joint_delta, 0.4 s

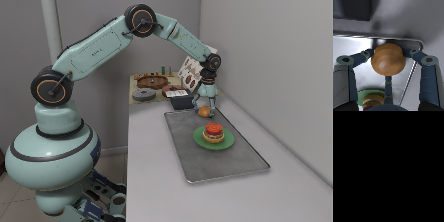R joints -11 46 73 -1 53 37, 587 114 873, 0 1 -100, 90 -43 0, 74, tips 0 -45 147, 38 22 146, -40 23 147. Torso joints 265. Base. Camera 270 -672 1325, 13 87 -47, 99 -16 -4

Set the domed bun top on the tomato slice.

R522459524505516475497t500501500i499499500m501499500 B500500500
